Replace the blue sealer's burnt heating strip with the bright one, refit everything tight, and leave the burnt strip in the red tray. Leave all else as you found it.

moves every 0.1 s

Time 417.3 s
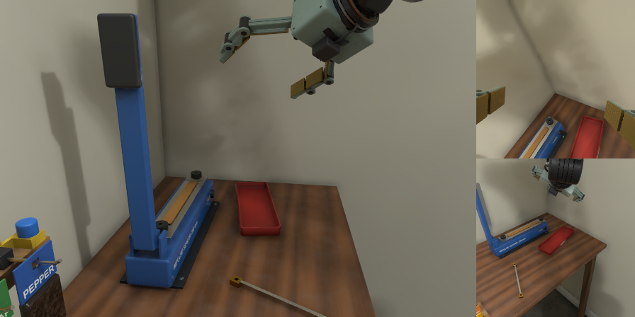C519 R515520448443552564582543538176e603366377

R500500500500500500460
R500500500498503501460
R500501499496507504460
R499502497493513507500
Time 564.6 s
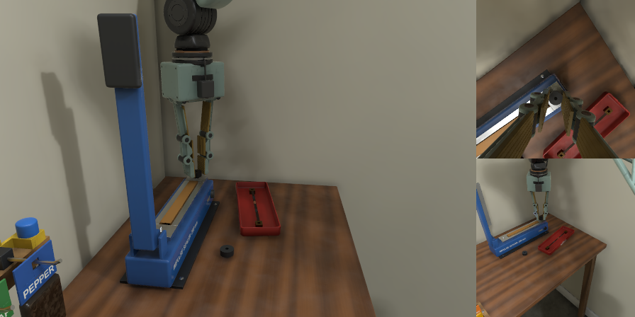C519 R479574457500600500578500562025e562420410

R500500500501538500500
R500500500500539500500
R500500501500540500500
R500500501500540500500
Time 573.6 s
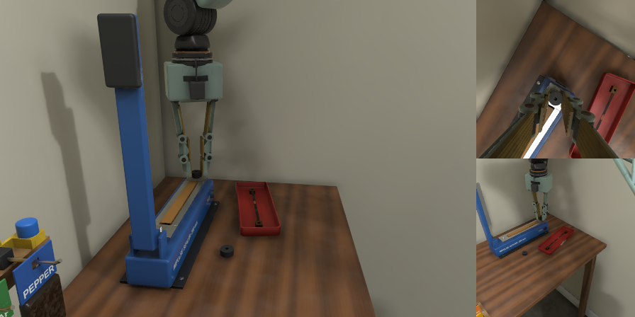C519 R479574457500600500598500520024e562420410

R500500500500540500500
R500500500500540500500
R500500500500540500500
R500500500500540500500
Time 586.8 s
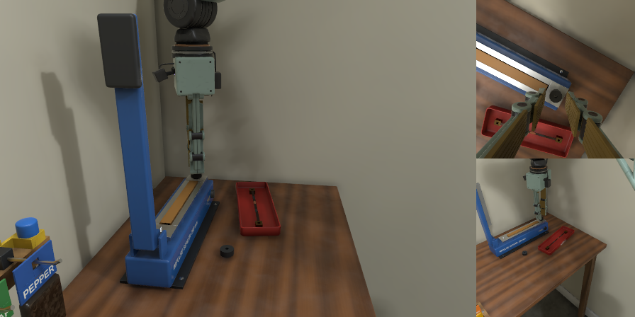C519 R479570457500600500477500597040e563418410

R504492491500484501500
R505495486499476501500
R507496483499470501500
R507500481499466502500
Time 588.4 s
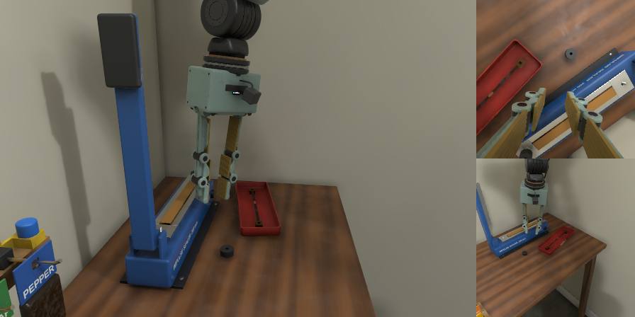C519 R492576424489599493428487432040e569402397

R507508482502466504500
R507508482502466504500
R507508482502466504500
R507507482503467504500
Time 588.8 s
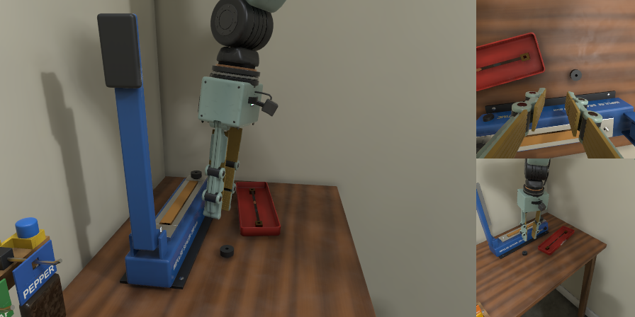C519 R495579417487599491466487407040e569401395

R507507483503468505500
R507507483503468505500
R507507484503469505500
R506507484503469505500
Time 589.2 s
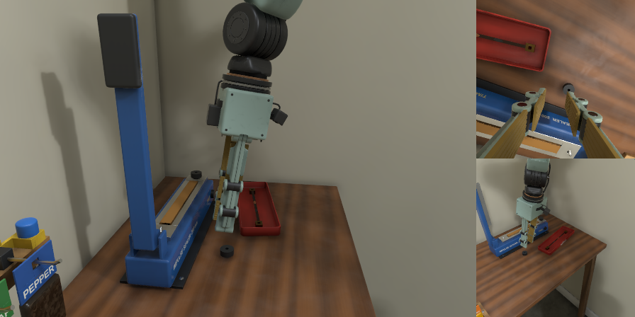C519 R498583409484598489521493402040e569400393

R506507484503470505500
R506506485503472504500
R505504488502478503500
R503503493501486502500
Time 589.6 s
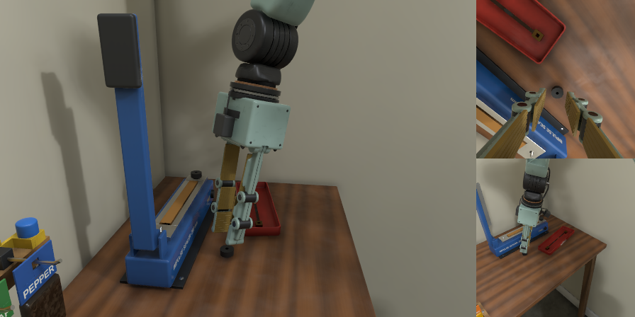C519 R500585403482598487556499417040e569399391

R501502497501493501500
hold
hold
hold
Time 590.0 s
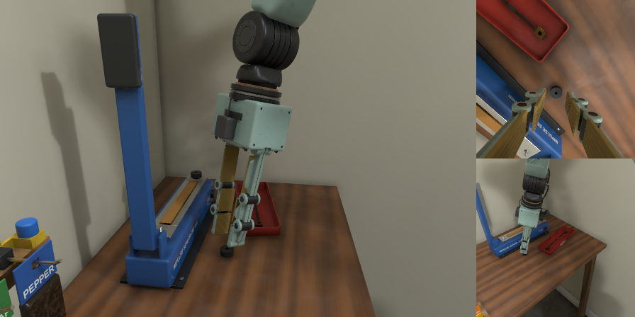C519 R501585403482598487559500419040e568399391

R500502500
R500505500
R500509500
R500511501
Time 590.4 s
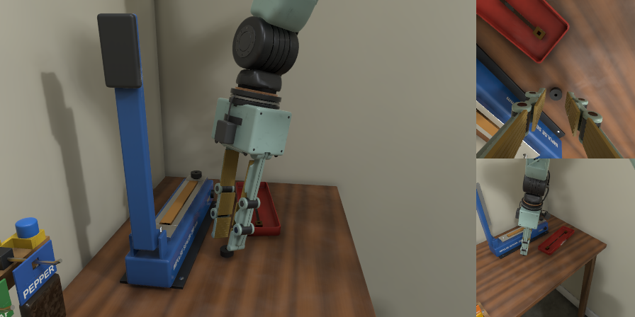C519 R501587403482598487559500419040e567401391

R500511501
R500510500
R500507500
R500504500
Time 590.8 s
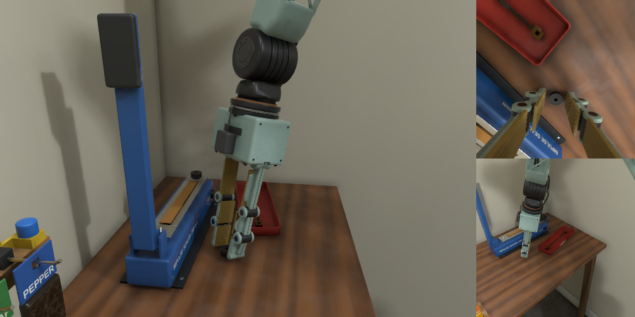C519 R501592403482598487559500419040e565404392

hold
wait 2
R500500500500500500480
hold
hold
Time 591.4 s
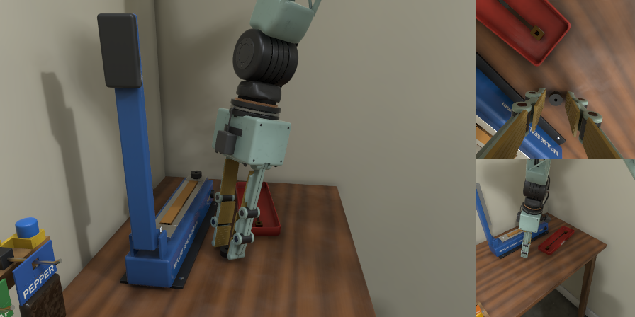C519 R501592403482598487559500419039e565404392

hold
hold
hold
hold
R500500500500500500495
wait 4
R500497500
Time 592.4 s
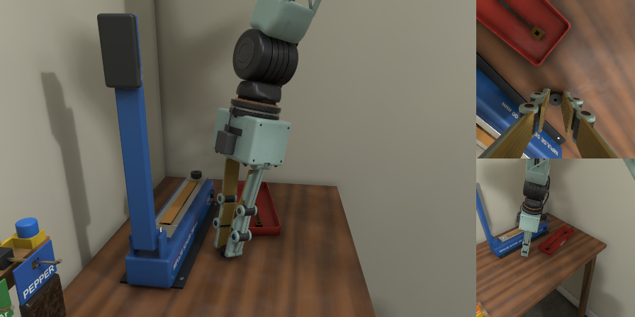C519 R501592403482598487559500419024e565404392

R500494500
R500490500
R500487500
R499485499500497500500
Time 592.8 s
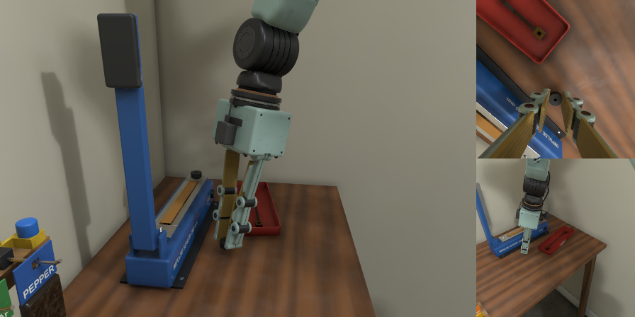C519 R500587403482598487559500419024e567401391

R496485498501493499500
R491486497502486498500
R488486496502480498500
R485487494502476499500
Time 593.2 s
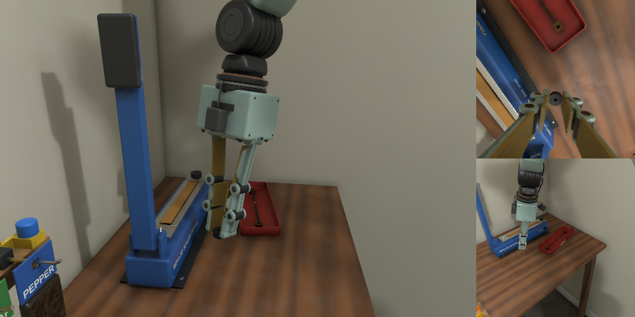C519 R497581401488598486577501436024e568399389

R483487493502473499500
R483487493502471499500
R482487494502470499500
R483487493501471499500
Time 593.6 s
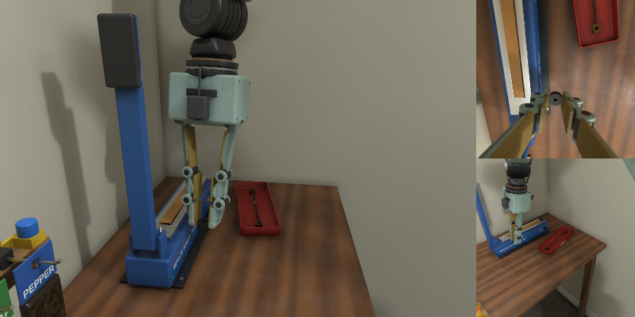C519 R489574398496599485597500476024e565401385

R483488493500472499500
R482489494499471499500
R480489495499471499500
R480491496498471499500
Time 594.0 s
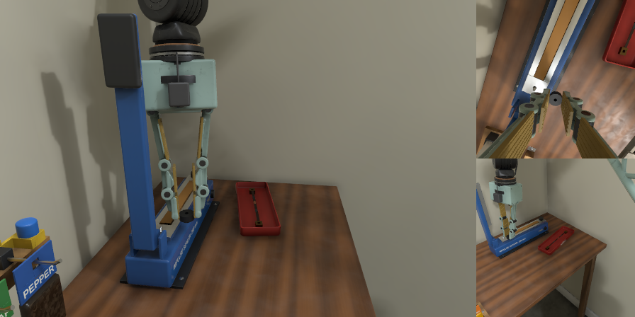C519 R481569396505599485598498521024e560405382

R480494498497471499500
R479497500497473500500
R480498499497475500500
R484501499497480500500
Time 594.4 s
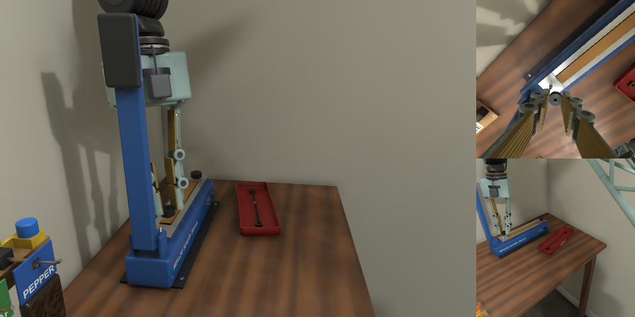C519 R472567395513598484581498558024e553414381

R489505499498486500500
R494508500498493501500
R498508500499498501500
R499506500
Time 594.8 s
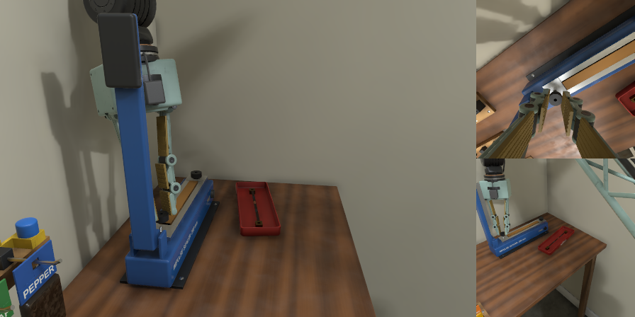C519 R470570395515597483575500566024e550420381

R500503500
R500501500
hold
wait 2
R500501500
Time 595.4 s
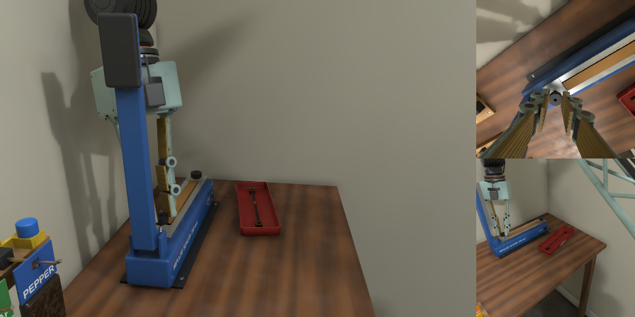C519 R470571395515598484575500566024e550420381

R499503500
R499504499
R499505499
R500504500
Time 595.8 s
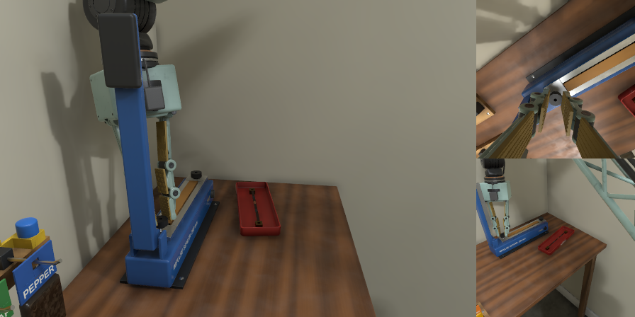C519 R469573395515598483575500566024e549421381

R500505501
R500505500
R500505500
R500500500
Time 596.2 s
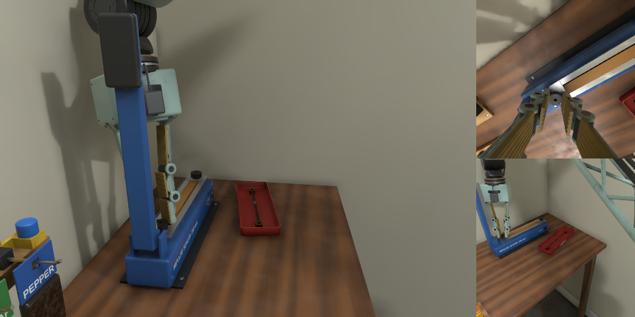C519 R469574395515598483575500566024e549422382

hold
hold
hold
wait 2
R501500500500514500500
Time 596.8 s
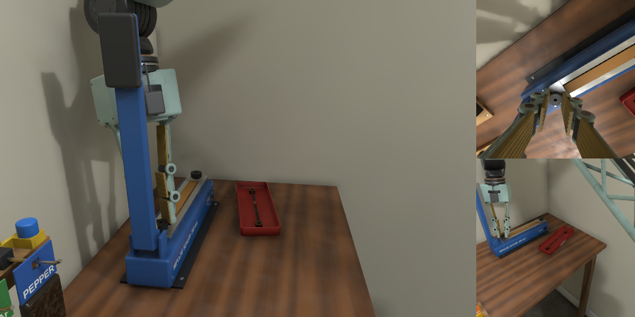C519 R469574395515598483575500566024e549422382

R502500499500529500500
R503500499500540500500
R503500499500546499500
R502500499500548498500
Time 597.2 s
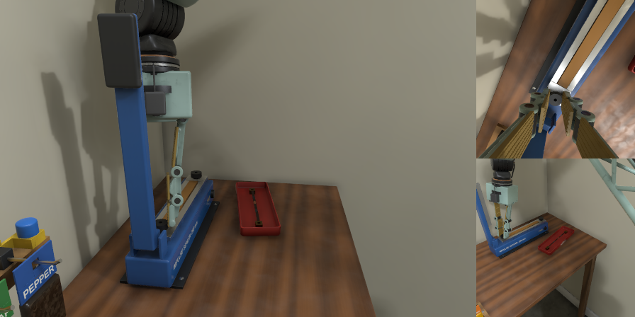C519 R470574395500598478599503514024e555414385

R502500499499547497500
R501500498499545497500
R501500498499542498500
R500500497499540498500
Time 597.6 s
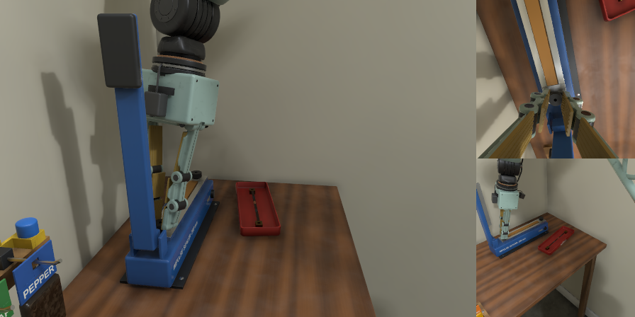C519 R471574395485597483584503446024e560406383

R500500497498536498500
R499500498497532498500
R499500498497531499500
R499500498498530499500
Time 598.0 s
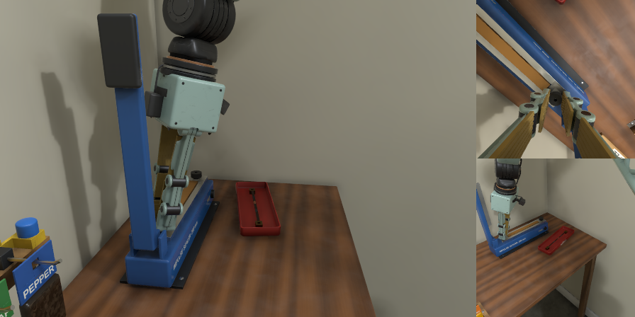C519 R472574394479597492545502411024e562401379

R499500498498527499511
R498500498498517500500
R498500499498506500500
hold
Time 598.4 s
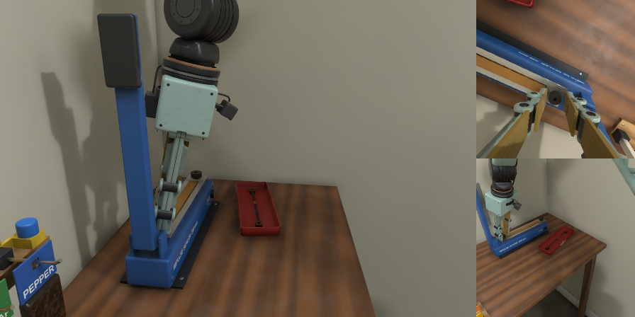C519 R472574394477597498518502402036e562400376

R500499501
R500499500499491500500
R500500501500480500500
R500501502500473500500
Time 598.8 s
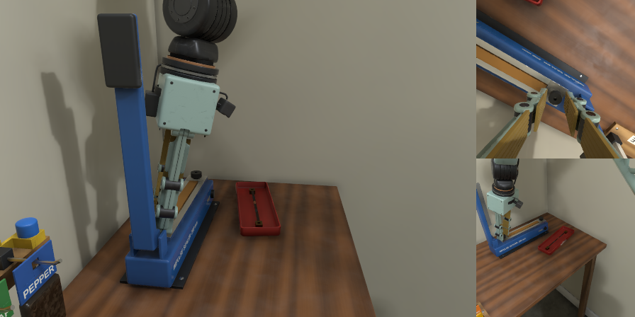C519 R472574394478597495527501404035e562401378

R499500501499469500500
R499500501499468500500
R498501501500466500500
R499500501500463500500
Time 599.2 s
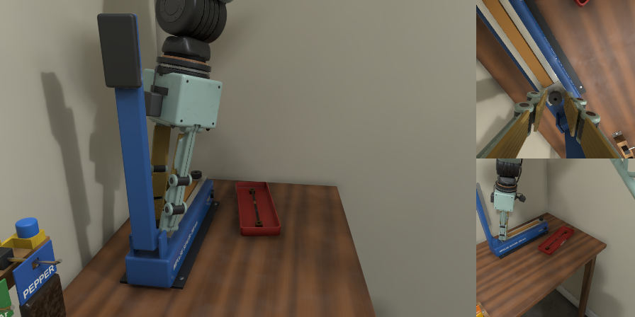C519 R471574395484598485573501432035e561405382

R499500501500460499500
R499501501500456499500
R497501500499454500500
R498501500499453500500
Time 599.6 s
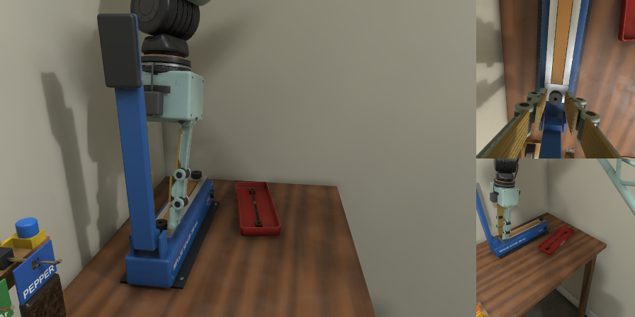C519 R471574395498598478600500491035e556413385

R498500499500451500500
R498501498501454500500
R498501499501462500500
R499501500500474499485
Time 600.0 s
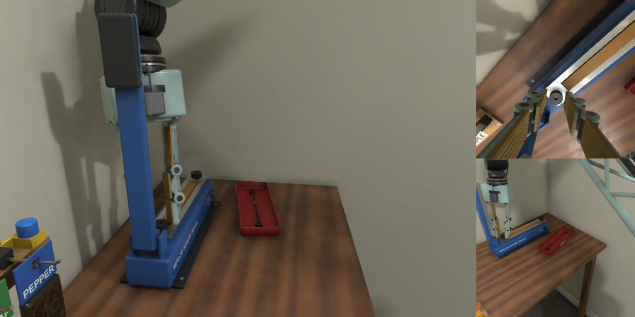C519 R470574395512598482583500556035e550420382

R500500500500488499500
R500500500500497500500
hold
hold
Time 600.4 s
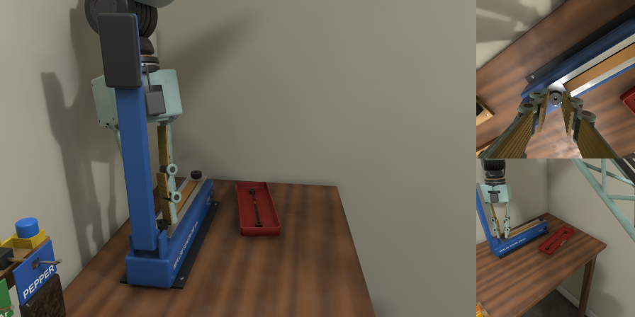C519 R470574395515597483576500565026e549422382

hold
R500500500500506500493
R500500500500519500504
R501500501500532500500
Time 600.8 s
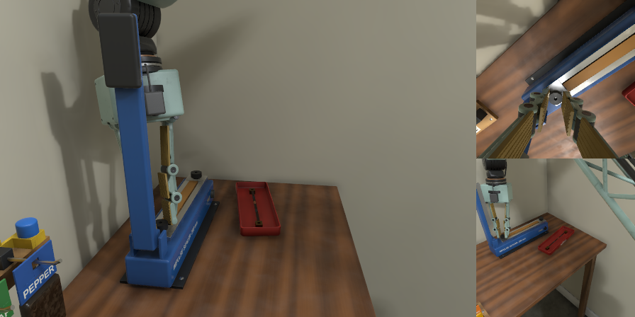C519 R470574395512597481584500555026e550421383

R502500501500542500500
R502500501501547500500
R502500500500548499500
R501500500500547497500
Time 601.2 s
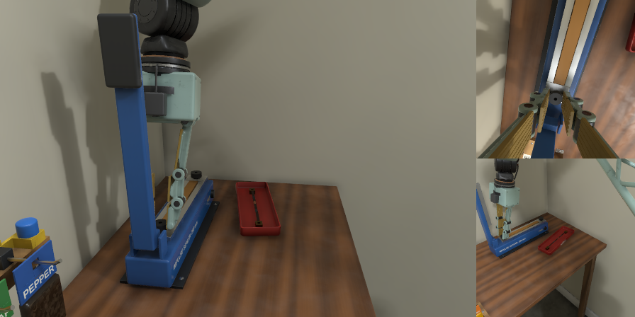C519 R471574395494597478599503488026e557411385

R501500500499544497500
R501500499499542497500
R501500499499539498500
R501499499498535498500
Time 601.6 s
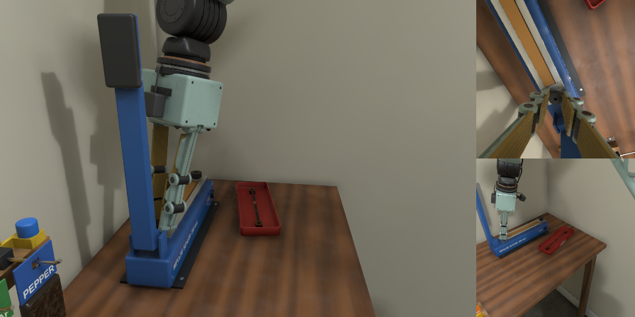C519 R471574394482597486571503430026e561404382

R501499499498533498500
R501499499498531499500
R500499499498529499500
R500499499498524500500
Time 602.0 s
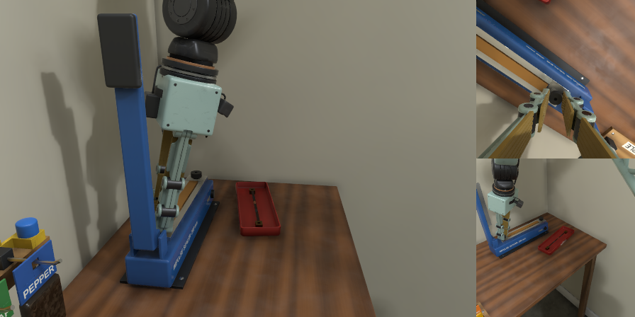C519 R471574394478597496530502405026e562401377

R500499499498514500500
hold
hold
R500499501499500500510
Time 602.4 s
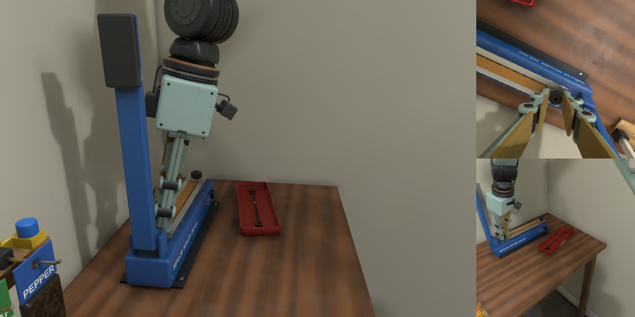C519 R472574394477597496519501402026e562400376

R500499501500500500509
hold
hold
R501501500
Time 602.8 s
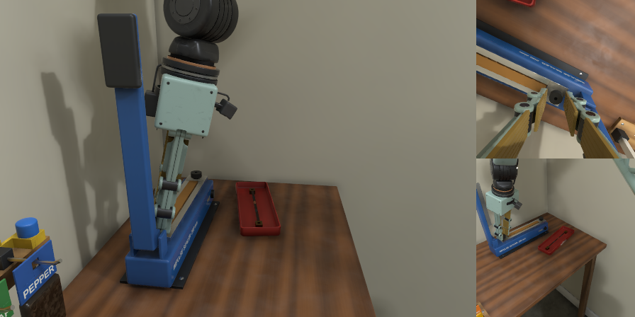C519 R471574394477597497519501402035e562400376

R501501500500493500500
R500500500500482500500
R499500501500474499500
R499500501500470499500
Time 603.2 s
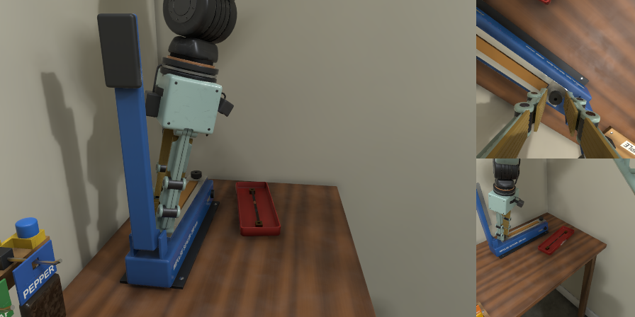C519 R472574394479598492541501409035e562402379

R499501501499468500500
R499500501499466500500
R499500502499463500500
R499500501500460500500
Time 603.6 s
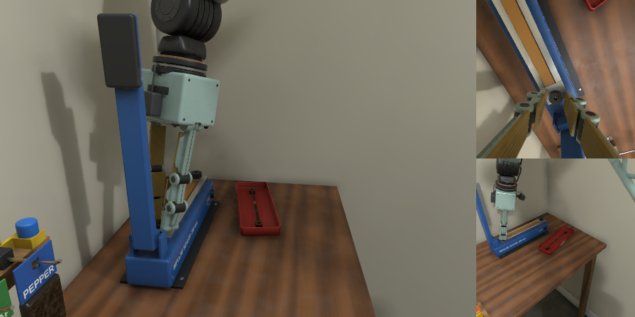C519 R471574395487598482582501442035e560406383

R499501501500457500500
R498501500500454500500
R498501500500453499500
R497501499500452499500
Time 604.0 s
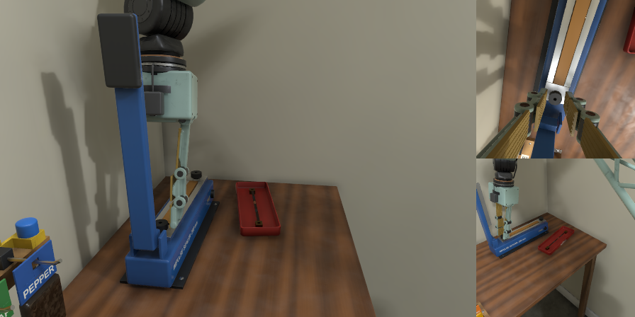C519 R470574395502598478600500508035e554415385

R498501499500454500500
R498501499500461500500
R499500500500471500485
R499500500501486500500
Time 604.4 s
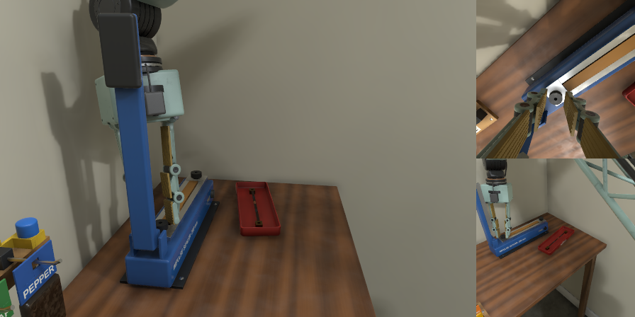C519 R470574395514597482578500563035e549422382

R501500499501497500500
hold
hold
R500500500500500500493
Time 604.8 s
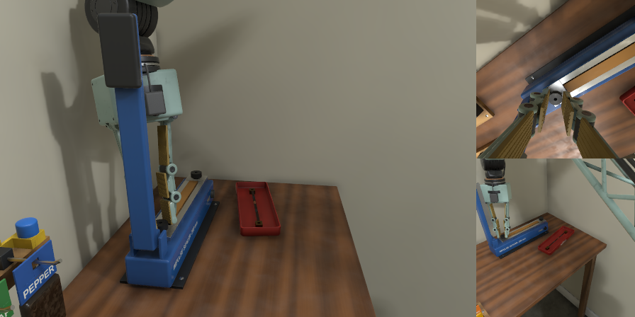C519 R470574395514598484576500565025e549421381

R501500500500505500504
R501501500500518500500
R501501500499531500500
R502501500499541500500
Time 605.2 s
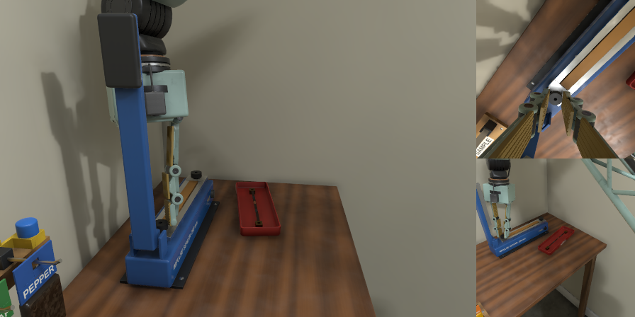C519 R470574395506598479593502536025e551419383

R502500500500547499500
R502500500500548498500
R501500499499547497500
R501500499499544497500
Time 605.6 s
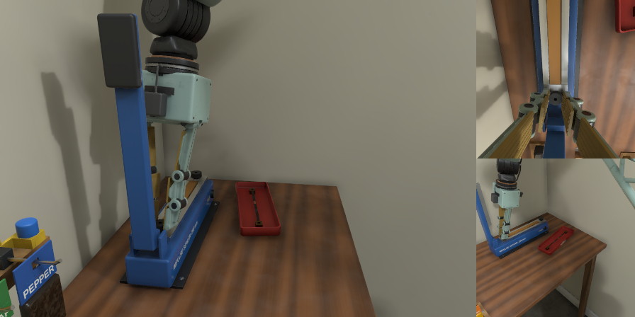C519 R471574395489597480593502463025e558409385

R501500499499542498500
R501500499499539498500
R501499499499535498500
R500499498499532498500
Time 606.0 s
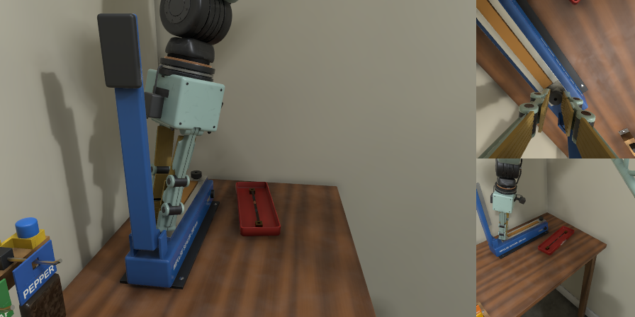C519 R471575394480597490557503418024e562403381

R500499499498531499500
R500499499497529499500
R500499499497525500511
R500499499498515500500
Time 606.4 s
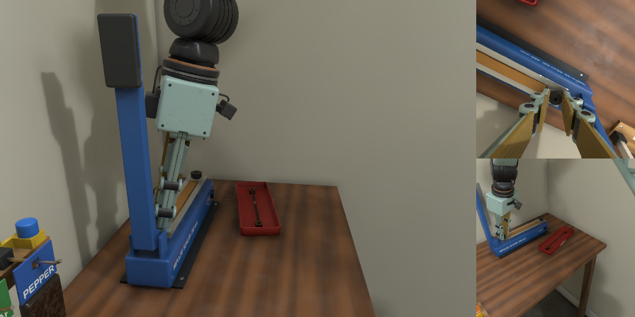C519 R472575394477597497519502402024e562400376

R500499500
hold
R501500501499497500500
R500500501500488500500
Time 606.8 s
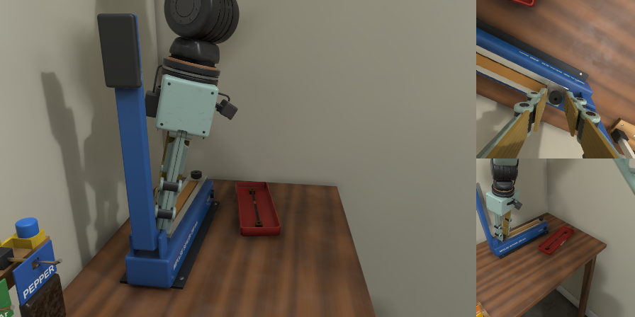C519 R472574394477597496522501402035e562400376

R500500501500478499500
R500500501499472499500
R499501501499469500500
R499501501500467500500
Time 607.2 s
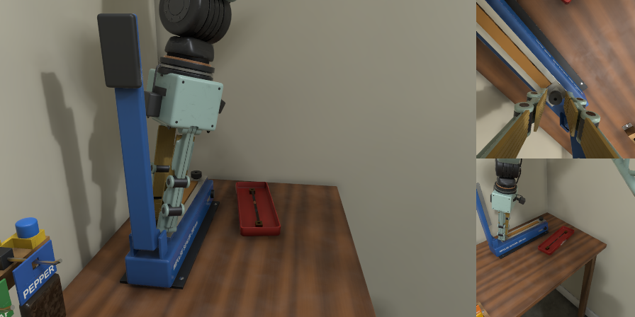C519 R471574394482598487561501421035e562403380

R499500501500465500500
R499500501500461500500
R498501501499458500500
R498501500499456499500
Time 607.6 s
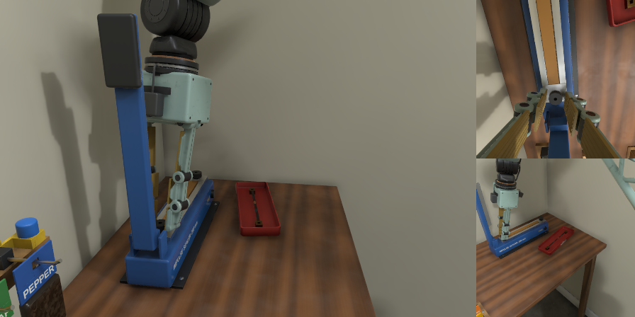C519 R471574395493598479595500470035e558409384

R498500500500454499500
R498500500500452500500
R498501500500452500500
R498501499500456500500
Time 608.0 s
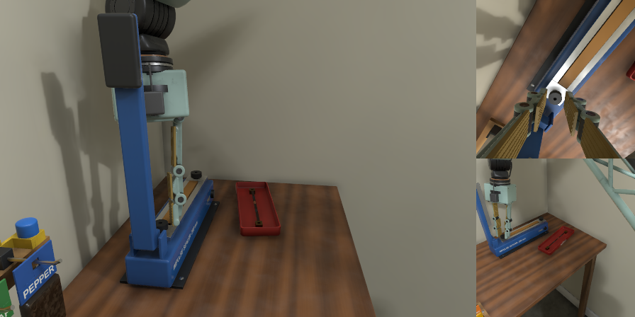C519 R470574395509597480591500542035e552418384

R498501499500464500485
R499501500501478500500
R500500500501492500500
hold
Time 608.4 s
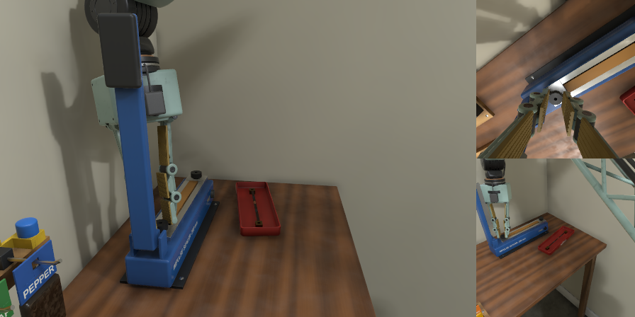C519 R470574395514598484576500565026e549422381

R500500500500500500500
hold
R500500500500501500493
R501501500500510500504
R501501500500523500500
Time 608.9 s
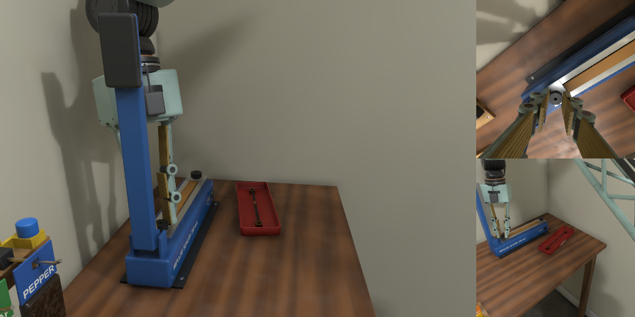C519 R470574395513598483580500560025e549421382

R502501500500535500500
R502501500500544500500
R502500500500548499500
R502500500499547498500
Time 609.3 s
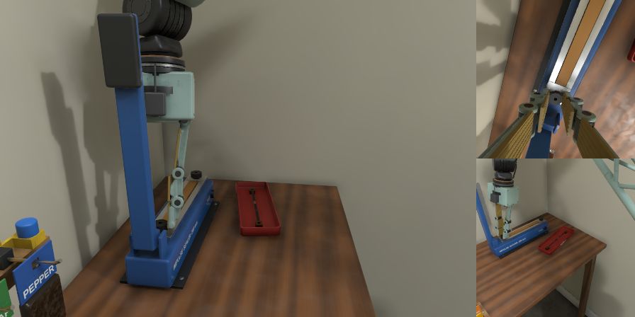C519 R471574395497598478600503500026e556413385

R501500499499545497500
R501500499499543497500
R501500499499541497500
R501500499498537498500
